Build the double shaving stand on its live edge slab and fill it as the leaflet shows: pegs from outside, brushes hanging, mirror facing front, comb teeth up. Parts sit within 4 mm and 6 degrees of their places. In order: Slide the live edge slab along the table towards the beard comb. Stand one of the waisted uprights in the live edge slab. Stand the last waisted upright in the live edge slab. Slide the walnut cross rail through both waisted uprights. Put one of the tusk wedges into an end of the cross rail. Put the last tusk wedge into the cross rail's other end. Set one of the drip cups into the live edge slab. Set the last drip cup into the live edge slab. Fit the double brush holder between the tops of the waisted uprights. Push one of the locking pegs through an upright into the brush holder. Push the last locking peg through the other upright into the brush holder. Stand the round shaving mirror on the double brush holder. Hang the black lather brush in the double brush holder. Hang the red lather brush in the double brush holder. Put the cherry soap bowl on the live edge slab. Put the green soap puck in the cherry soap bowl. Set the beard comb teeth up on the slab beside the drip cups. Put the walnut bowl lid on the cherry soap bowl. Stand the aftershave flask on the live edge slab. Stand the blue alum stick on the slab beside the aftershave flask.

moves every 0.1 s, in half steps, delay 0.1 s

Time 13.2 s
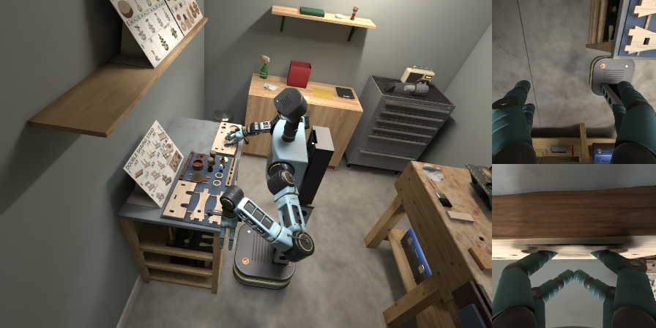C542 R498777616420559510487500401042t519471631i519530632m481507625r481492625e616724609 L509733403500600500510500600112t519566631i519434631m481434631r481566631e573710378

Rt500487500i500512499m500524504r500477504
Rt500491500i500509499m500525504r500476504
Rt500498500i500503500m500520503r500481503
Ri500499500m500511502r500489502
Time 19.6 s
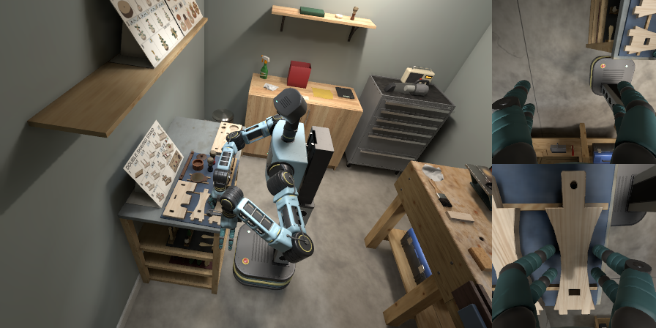C542 R496780474501600500599499487049t519468631i519532631m481533631r481468631e511727549 L509733403500600500510500600112t519566631i519434631m481434631r481566631e573710378

hold
Rt500506500i500494500m500494500r500506500
R504498501t500503500i500496500m500496500r500504500
Rt500512497i500483496m500482496r500518496
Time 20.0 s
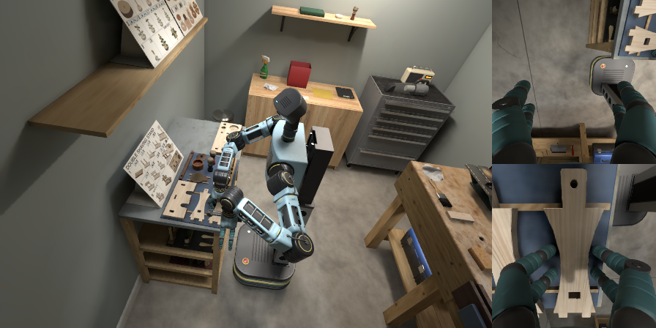C542 R496780474500600499599499488044t519470631i519530631m481530631r481470631e511727549 L509733403500600500510500600112t519566631i519434631m481434631r481566631e573710378

Rt500505500i500496500m500495500r500505500
Rt500504500i500500501m500501500r500499500
R502498502t500508498i500488497m500486496r500514496
Rt500518493i500471489m500470488r500530488
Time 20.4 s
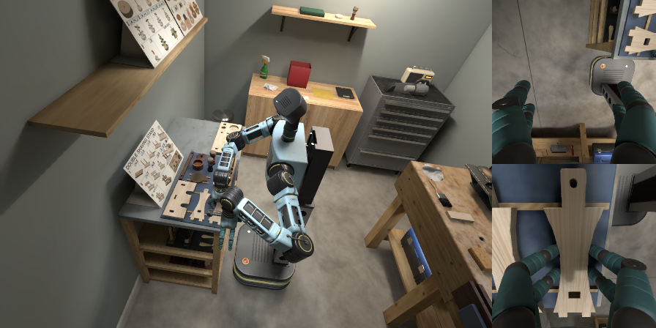C542 R496780474500600499599499488034t519475631i519526631m481526631r481474631e511727549 L509733403500600500510500600112t519566631i519434631m481434631r481566631e573710378

Rt500525489i500460479m500459479r500540480
R502496502i500461480m500460480
R502486502m500461480r500538481
R502472502t500523491i500462481
